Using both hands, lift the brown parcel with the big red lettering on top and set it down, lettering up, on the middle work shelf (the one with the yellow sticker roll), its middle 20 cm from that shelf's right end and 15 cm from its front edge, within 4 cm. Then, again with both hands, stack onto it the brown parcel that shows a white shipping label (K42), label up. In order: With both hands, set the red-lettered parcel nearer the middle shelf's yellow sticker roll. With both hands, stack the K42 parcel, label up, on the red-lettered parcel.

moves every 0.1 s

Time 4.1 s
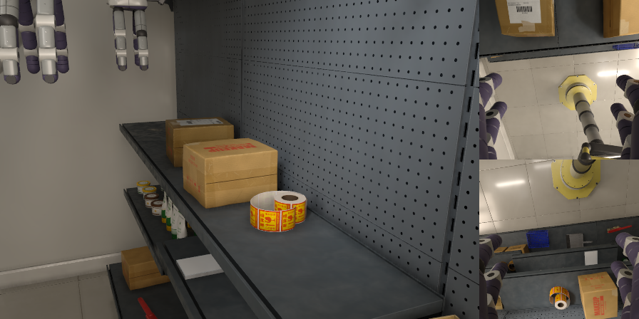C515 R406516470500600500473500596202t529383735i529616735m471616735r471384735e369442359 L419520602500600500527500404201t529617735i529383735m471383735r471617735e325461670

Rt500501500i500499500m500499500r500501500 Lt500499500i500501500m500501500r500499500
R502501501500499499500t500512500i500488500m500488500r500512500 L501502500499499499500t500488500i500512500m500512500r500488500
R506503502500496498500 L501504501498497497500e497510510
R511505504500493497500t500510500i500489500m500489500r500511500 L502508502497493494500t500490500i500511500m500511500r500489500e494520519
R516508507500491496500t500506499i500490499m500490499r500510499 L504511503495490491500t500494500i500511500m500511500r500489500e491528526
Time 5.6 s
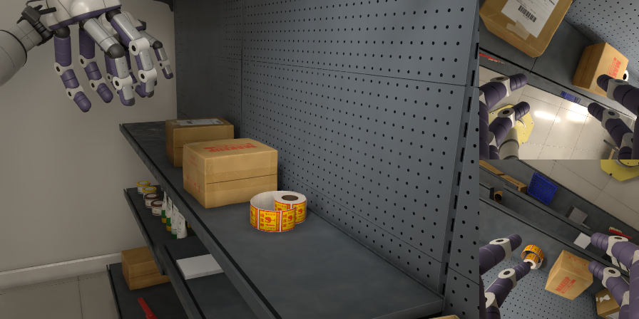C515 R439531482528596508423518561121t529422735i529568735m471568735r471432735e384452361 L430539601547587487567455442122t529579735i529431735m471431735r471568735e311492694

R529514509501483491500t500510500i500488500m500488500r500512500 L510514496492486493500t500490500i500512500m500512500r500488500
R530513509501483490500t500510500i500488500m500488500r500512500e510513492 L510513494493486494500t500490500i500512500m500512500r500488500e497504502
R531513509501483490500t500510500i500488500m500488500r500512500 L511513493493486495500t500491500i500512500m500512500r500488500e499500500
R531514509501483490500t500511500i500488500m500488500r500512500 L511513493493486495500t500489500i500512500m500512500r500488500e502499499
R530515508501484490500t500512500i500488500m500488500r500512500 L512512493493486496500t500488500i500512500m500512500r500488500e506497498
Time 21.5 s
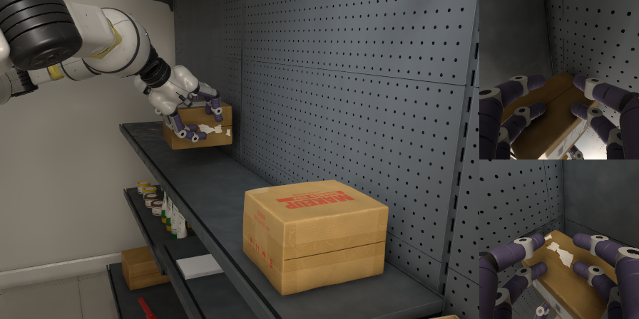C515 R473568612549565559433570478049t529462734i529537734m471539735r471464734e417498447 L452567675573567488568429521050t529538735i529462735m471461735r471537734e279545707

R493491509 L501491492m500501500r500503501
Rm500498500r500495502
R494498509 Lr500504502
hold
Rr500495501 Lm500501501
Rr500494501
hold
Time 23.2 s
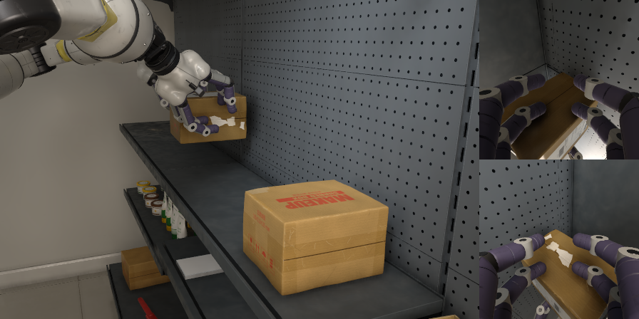C515 R486555575549564560434572478049t529462734i529537734m471537734r471462735e421491413 L464555638574567490567429523050t529538735i529462735m471462735r471537734e300524706

R513482456501497502500e502500454 L517482438499501499500e539460486
R513483457m500502501 L517482439499501499500r500504501e540460483
R514483457r500495501 L518482439e541463481
R514484456501498501500 L519483438498501499500e541463478
R514485457 L519485439e542465475
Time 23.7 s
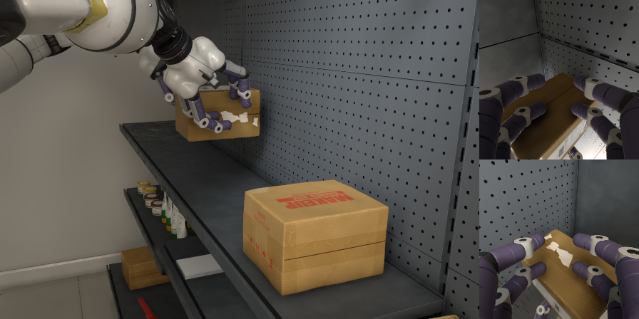C515 R495548551547564561433571477049t529462734i529537734m471537734r471462735e421491387 L472548613574567491567429524050t529538735i529462735m471462734r471537735e321504697

R515487455501497501500r500495501 L519486437499501499500e544465471
R515489455 L519488437499501499500r500505501e544467468
R515491456 L519490438499501499500e542469466
R516491456501498500500m500502501 L520490438498501499500e543471463
R516493455 L521492437498501499500e542475462
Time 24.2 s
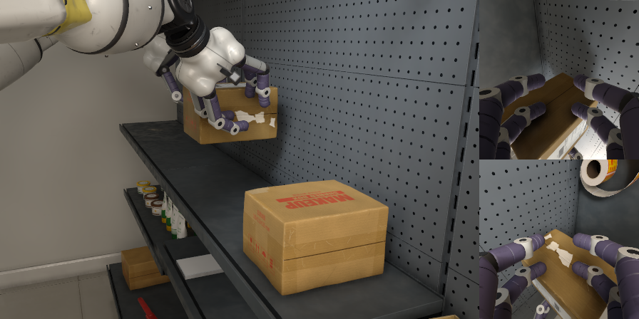C515 R505543523545564562434571475049t529462734i529537734m471537734r471462735e418497364 L482543584574567492567430525050t529538735i529462735m471462734r471537734e343487680

R517495454501498500500m500503501 L521494436r500505502e542478459
R517497455r500495501 L521496437499501498500e541480457
R516498457501498500500 L520496439e538483456
R517498456 L521497438498501498500r500506502e538486454
R516498455m500503501 L522497438498501499500e536489454
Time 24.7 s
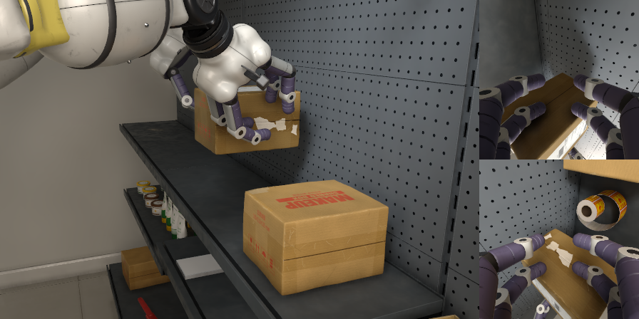C515 R518542491544565562434570474049t529462734i529537734m471537734r471462734e413505346 L493542553574567494566430526050t529538735i529462735m471462734r471537735e363476658

R517498455 L522497438e535490451
R517498454 L522496437e533493450
R517498455m500504501 L521497438r500507501e531495451
R517498456 L522497438e529497450
R517499456501499499500 L522497438e527499450
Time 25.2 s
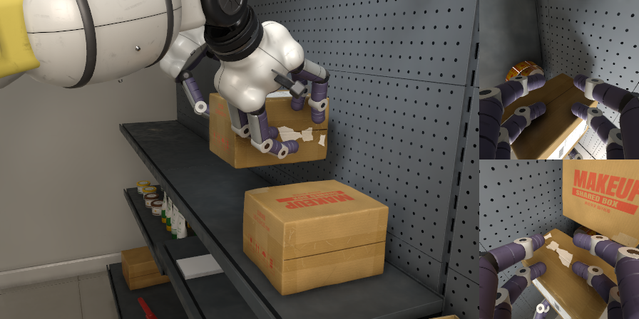C515 R529542463544565563434570474049t529462734i529537734m471537734r471462734e408512333 L505542524573568494567430526050t529538735i529462735m471462734r471537734e380472631

R516499456 L521497438m500500501e525502450
R517498456r500494502 L521496438r500507502e524504448
R517498456 L521497438e521505447
R517498456m500504501 L522497438m500501500
R517500457 L521498438r500507502
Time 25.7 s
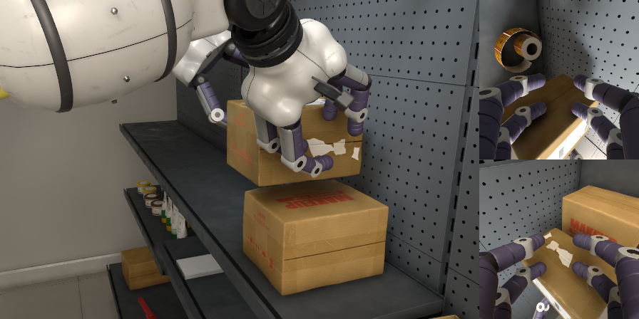C515 R540542434544564563434571474049t529462734i529537734m471537734r471462734e404518326 L516542496573568494567430526050t529538735i529462735m471462735r471538734e391474604

R516504462m500505501 L520502443
R514509470 L519508451
R511514484m500505502 L515513465
R507516497 L511515478e506509484
R502515506m500505502 L506513488m500499500
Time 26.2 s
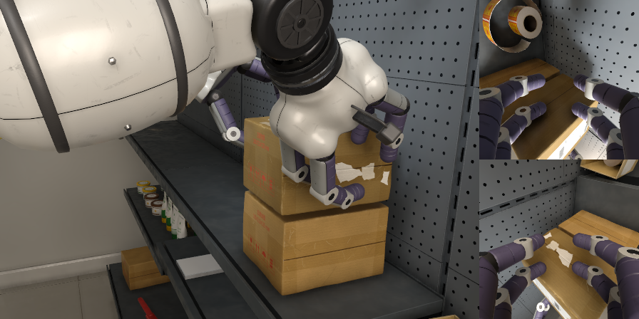C515 R547548419544564563434571474049t529462734i529537734m471537734r471462735e404524324 L523548480573568494567430526050t529538735i529462735m471463735r471538735e398480584

R499511510 L503509492
R498506511 L502504492
Rm500506502r500495502
hold
R496500512 Lm500497501r500504501
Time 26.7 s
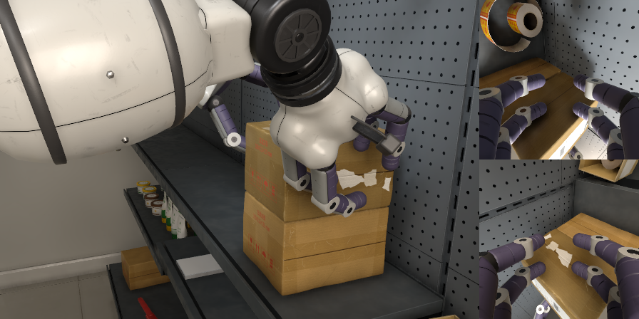C515 R548551418545564563434571475049t529462734i529537734m471537735r471461735e403525323 L523551479574566493566429526050t529538735i529462735m471464734r471540735e399481585

R497500511t500494500i500507500m500514501r500490501 L501500495t500505500i500494500m500491501r500509501
R499500505t500482500i500519500m500528500r500476500 L499500500t500517500i500482500m500476501r500523500
R501500498t500471501i500530501m500545499r500459499 L495500506t500528499i500471500m500459499r500539498
R496497488t500469500i500531500m500551496r500450496 L486497509t500531500i500468500m500450498r500548496
R488493478m500525498r500474498e487497485 L476493509m500474499r500524498
